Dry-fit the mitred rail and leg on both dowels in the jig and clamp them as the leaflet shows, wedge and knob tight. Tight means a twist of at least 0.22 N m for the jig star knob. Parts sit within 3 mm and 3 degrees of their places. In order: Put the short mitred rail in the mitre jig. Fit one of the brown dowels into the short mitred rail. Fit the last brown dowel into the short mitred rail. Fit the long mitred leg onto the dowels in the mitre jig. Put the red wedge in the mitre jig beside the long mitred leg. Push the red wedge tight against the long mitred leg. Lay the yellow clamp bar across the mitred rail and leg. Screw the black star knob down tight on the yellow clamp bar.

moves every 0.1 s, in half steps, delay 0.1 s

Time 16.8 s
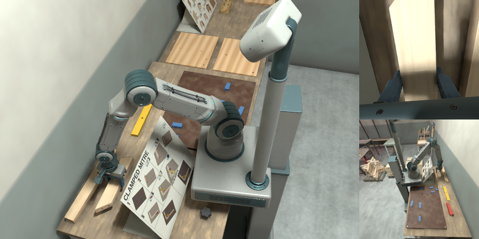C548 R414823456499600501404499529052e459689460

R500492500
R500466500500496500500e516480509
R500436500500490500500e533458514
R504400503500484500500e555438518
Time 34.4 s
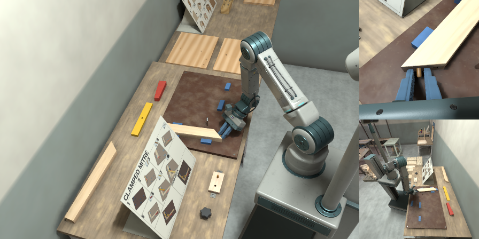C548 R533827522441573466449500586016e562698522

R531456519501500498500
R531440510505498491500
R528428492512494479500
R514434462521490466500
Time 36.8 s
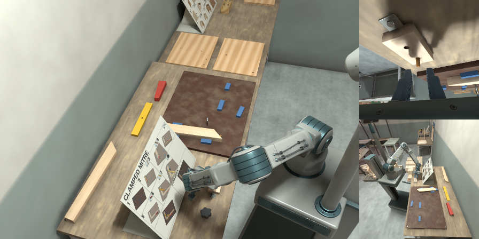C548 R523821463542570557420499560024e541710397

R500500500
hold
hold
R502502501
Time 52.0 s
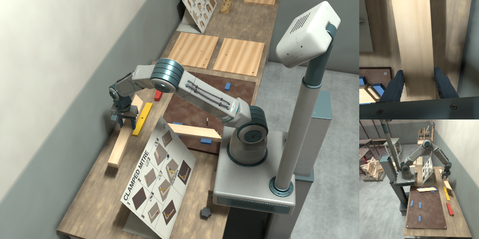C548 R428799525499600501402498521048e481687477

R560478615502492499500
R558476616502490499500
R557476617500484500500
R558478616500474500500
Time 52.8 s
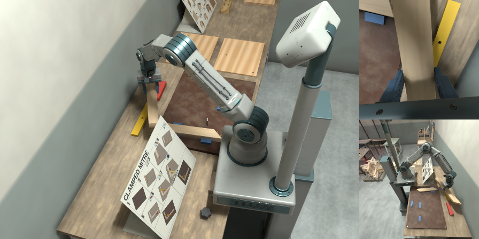C548 R454792571499600501402500482048e493685507

R566490550500448500500
R564492534500448500500
R566494526500448500500
R567494516500448500500
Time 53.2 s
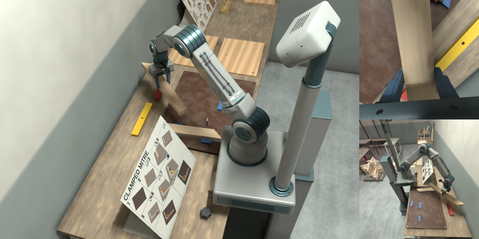C548 R468790579499600501416500445048e502682514

R570496513500450500500e541480515
R571498507499450498500e539480512
R571498503499448498500e544480512
R572498500500448500500e547480510
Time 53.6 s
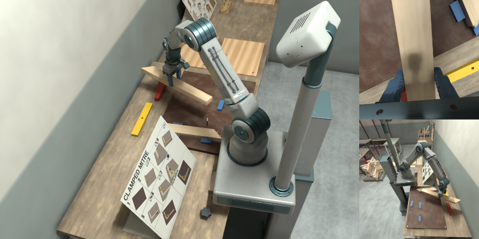C548 R483790581499600501443500418048e511678517

R572500497500448500500
R573502494500448500500
R572504493499448498500
R572504493500448500500
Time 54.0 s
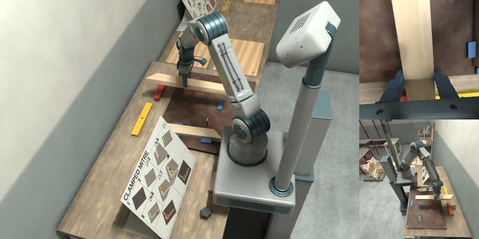C548 R499791580499600500480500402048e522674519

R573504490500448500500
R573506490500450500500
R572510488499450498500
R572512488500448500500
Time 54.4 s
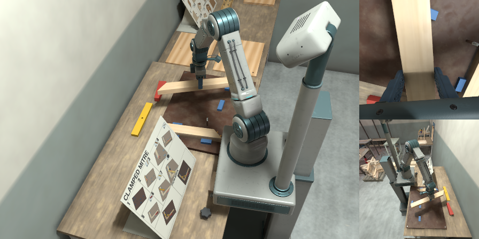C548 R514794578499600500518500402048e532671521

R572512488500448500500
R574516487500448500500
R571520487500448500500
R567524484500448500500
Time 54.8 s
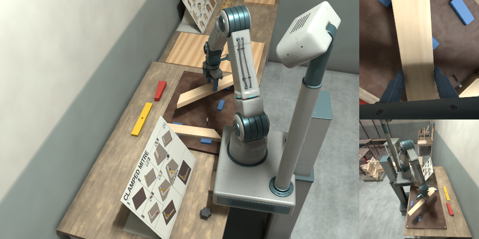C548 R529798575499600500555500417048e542670523

R567528484502448499500
R565536485502448499500
R563544484500450500500
R555556487500452500500
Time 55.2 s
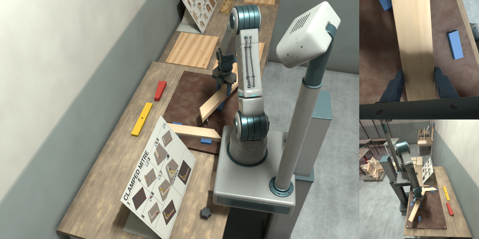C548 R543806572500600500583500444048e552672527

R546564487500456500500
R528560493500468500500
R514548496500482500500
R503526498500492500500
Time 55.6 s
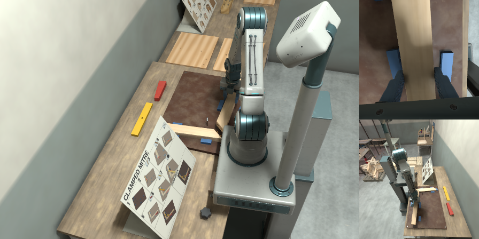C548 R550818570500600500594500466048e557680536

hold
hold
R500496500500500500500
hold
hold
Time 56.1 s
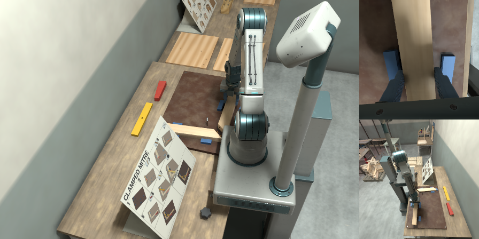C548 R550820570500600500595500468048e557680536

hold
R500498500500498500500
hold
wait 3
R500508496502500499500
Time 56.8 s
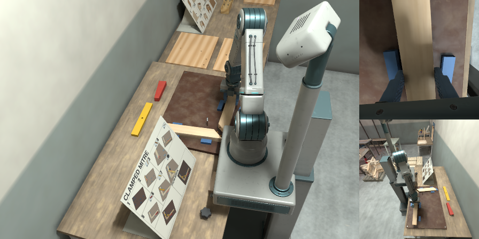C548 R550820570500600500595500468048e557681536

R500520493
R499524494
R498520497
R494512497
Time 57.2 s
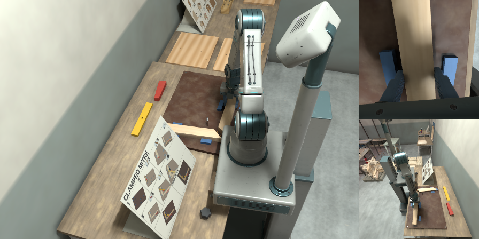C548 R550824569500600500595500468048e556684539

R490502494
R488498491
R488498491
R487498494
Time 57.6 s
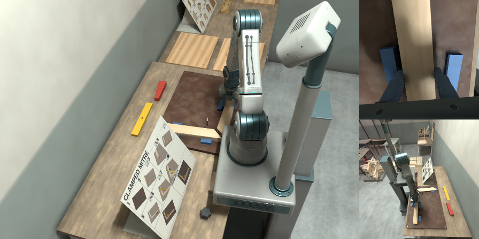C548 R548825568500600500595500469048e554684539

R484498493
R482498489
R480498486
R482500485
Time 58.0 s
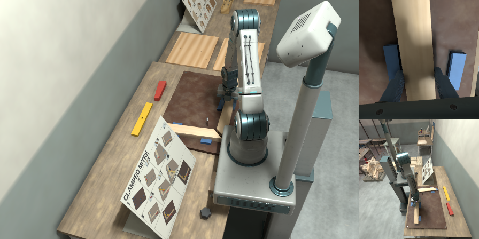C548 R547825568502600501596499471048e551683539

R480500486
hold
hold
R487500489
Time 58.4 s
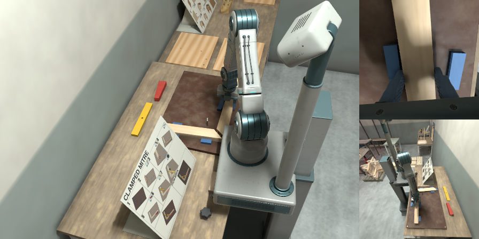C548 R546825568502600501596498471048e550683539

R494500494
R502500499
R508498502
R515498505
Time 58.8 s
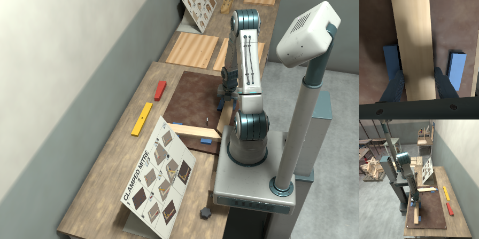C548 R547825568501600501595500470048e553684539

R518496508
R516490507
R509486504
R503488501500502500500
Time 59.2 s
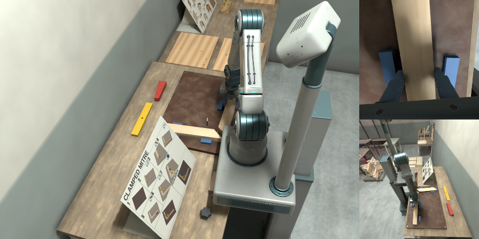C548 R550824570500600500595500469048e557683539

hold
hold
hold
R497502499502498499500
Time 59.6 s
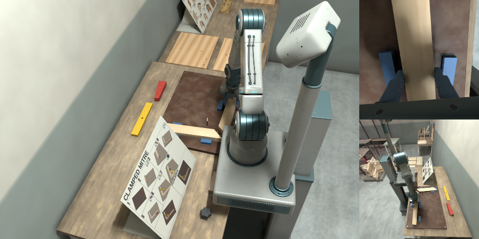C548 R550823570500600500595500468048e557683538

R496508500
R495510499
R495506499502500499500
R495502496
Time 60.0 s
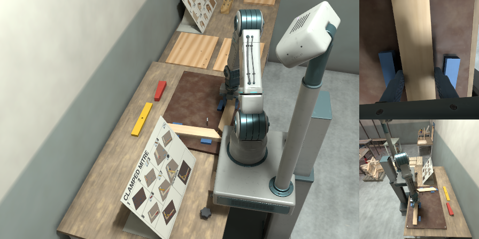C548 R549825570501600501595500468048e555684540

R493500495
hold
hold
R499500498
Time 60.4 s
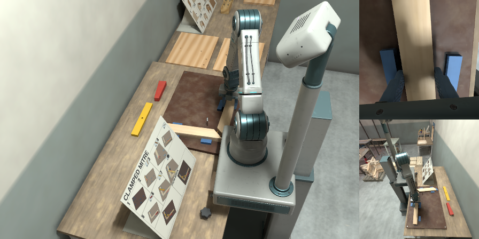C548 R548825569501600501595499468048e554684539

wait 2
R496500498
R493500495
R489500493
R490500494
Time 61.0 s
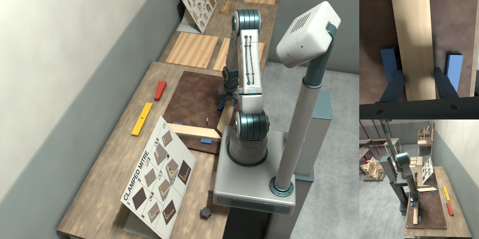C548 R547825568501600501595500468048e552683539

R494500497
hold
hold
R495500496
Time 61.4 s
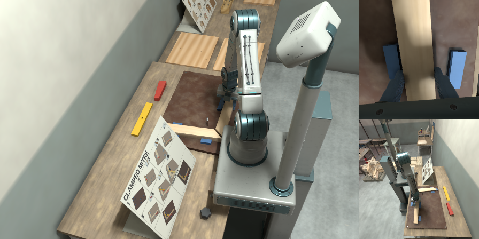C548 R546825568501600502595500468048e552683539

R490500494
R487500494
R489500493
R493500495
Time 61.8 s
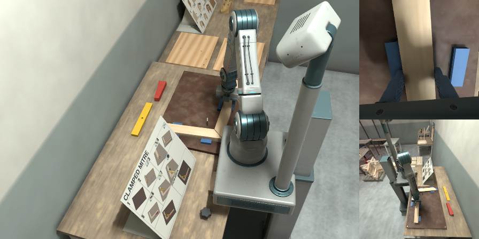C548 R544825567501600501595499468048e550683539

hold
hold
R495502496501500502514
hold
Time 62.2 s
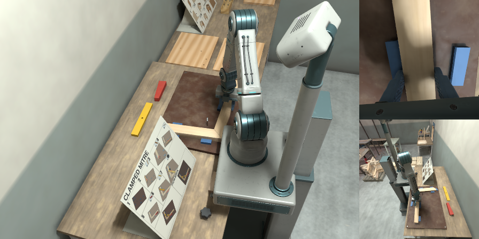C548 R544825567501600502595499468051e550683539

R497500499500500500500
hold
R501486502
R504462502
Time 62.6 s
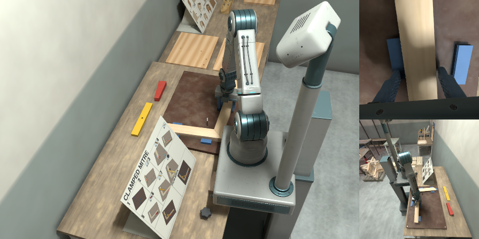C548 R543825566501600502595500469062e550682538

R501436506e510456457
R490418510
R463420524502498499500
R435434543502496499500
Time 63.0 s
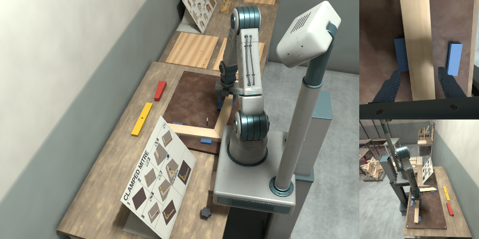C548 R542811568501600502595500469062e551673528

R411456558502496499500
R399480566503496498500
R395496566503496498505
R393502567504496500500
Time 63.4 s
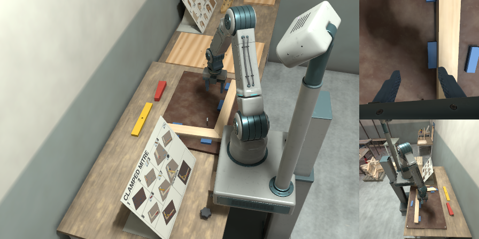C548 R523803580502600504596499471063e541675530

R393504567504498500497
R393506567504498500500
R393506567504496500500
R396506568
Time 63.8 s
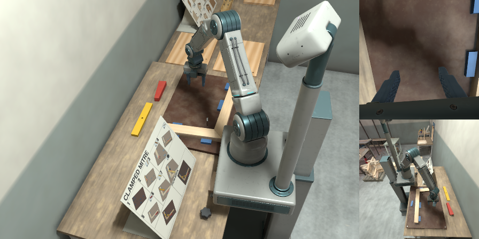C548 R501804595503600507596499473064e529686537

R396506568504496500500
R394506569504496500500
R393512567504496500500
R398522567504496500500
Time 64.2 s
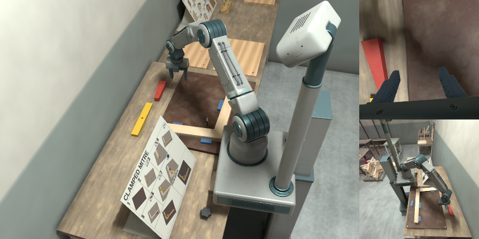C548 R478805609503600509597499476064e516702544

R408540561504496500500
R423562550504496500500
R447570533
R473562518
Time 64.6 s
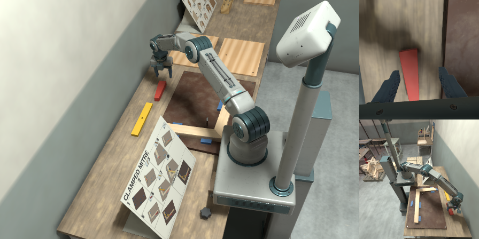C548 R460815621504599511598499479064e505727548

R493540508
R499518503
hold
hold
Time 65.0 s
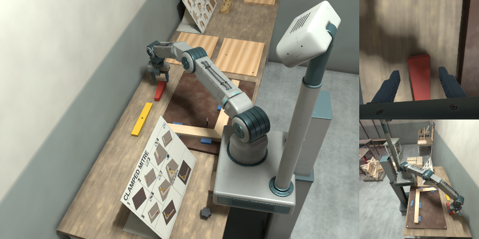C548 R458822622504599512598499479064e504732549

hold
R502518499500498500500
R503536498
R502542499502498499500
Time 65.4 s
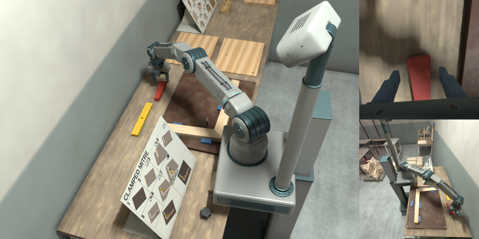C548 R458826622503599512598499480064e504734549

R500532500
R499520498
hold
hold
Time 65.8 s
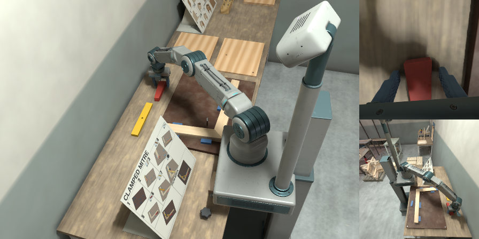C548 R458830622504599513598499480064e504737549

R500498500500500500460
R500500500500500500460
R500500500500500500460
R502500499500500500460
R500498500
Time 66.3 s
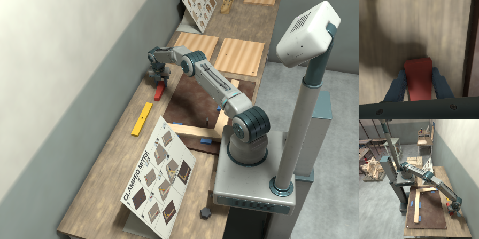C548 R458830622504599513598499480040e504737549

R500486500
R500470500
R500456500
R501454497498500501500
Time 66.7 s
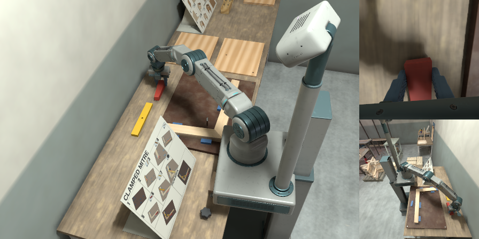C548 R458826622504599513598499480040e504733549

R500470500
hold
R500500500
hold
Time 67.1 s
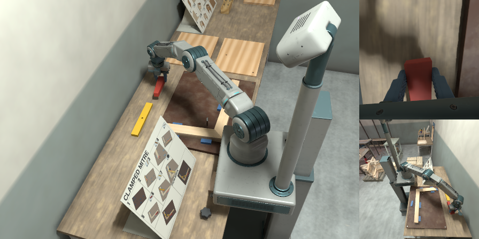C548 R458821622503599512598499480040e505731549

hold
hold
R506472499500502500500
R519442496
R549426488500506500500
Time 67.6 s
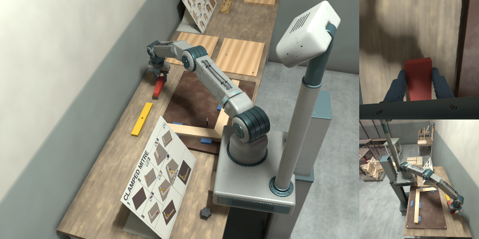C548 R459818622503599513598499479040e506725548

R580432479500508500500
R605446474498510501500e555390479
R617464471497510499500e560406479
R623482468497510499500e562422483
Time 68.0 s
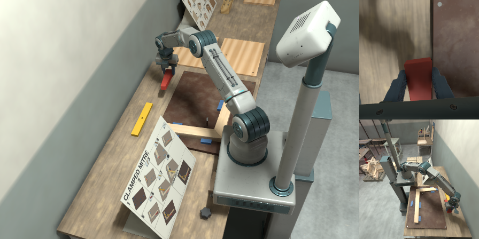C548 R477805617504599512596500474040e517703544

R624490470497508499500
R625492469499510498500
R624492470499510498500
R623494468498510501500
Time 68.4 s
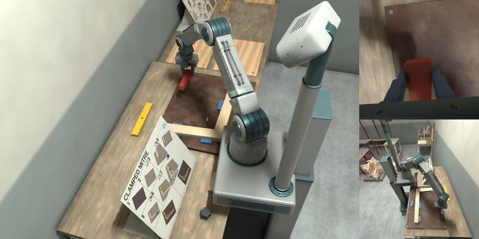C548 R503803611505599512594499467040e530689541

R624494470498510501500
R625494469499510498500
R624494470499510498500
R623494468498510501500
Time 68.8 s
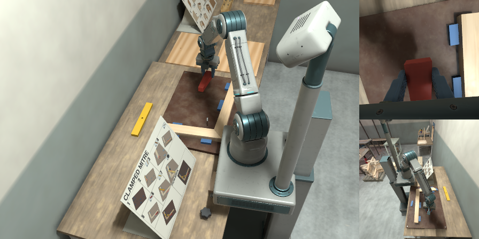C548 R530802604506599511592499460040e544682537

R624496470498510501500
R624504470500510500500
R619516470499510498500
R605538474499508498500
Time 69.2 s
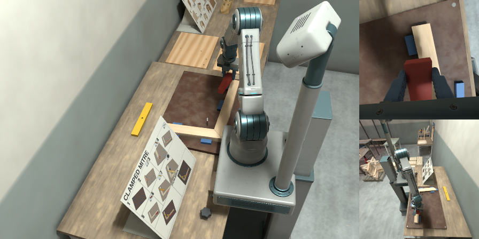C548 R556802598506599510589499454040e558678534

R585560478500508500500
R550562487
R522552494
R505528497499500498500
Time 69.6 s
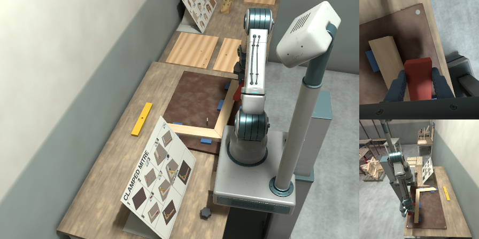C548 R571814594506599510586499450040e564684539

hold
R500500500
hold
hold
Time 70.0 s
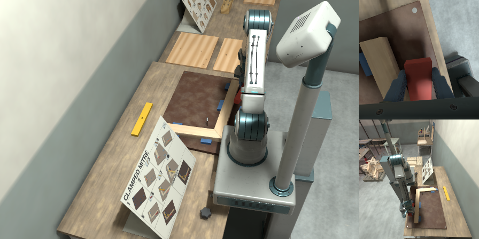C548 R571816594507599509586498450040e564685540

R498504501501502502500
R498512501
R500520500501502502500
R500524500
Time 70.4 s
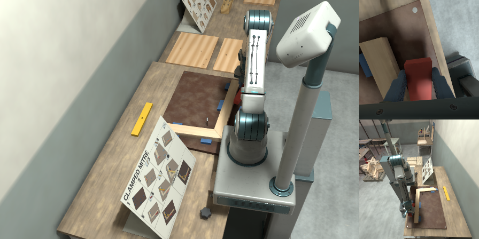C548 R571818594507599510586499449040e564686541

R502526499
R500528500
R500524500
R499522498
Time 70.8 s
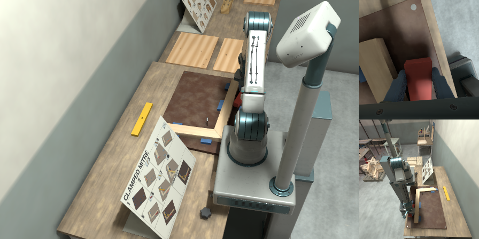C548 R571824594506599510586500449040e564690544

hold
hold
R500502500
hold
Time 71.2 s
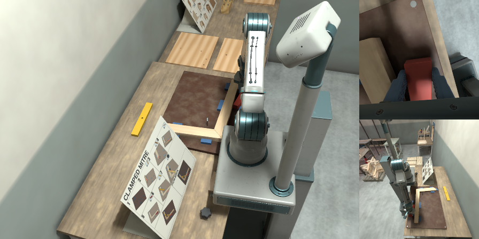C548 R571826594506599510586500449040e564691545

R500502500500500500514
R500502500500500500511
hold
hold
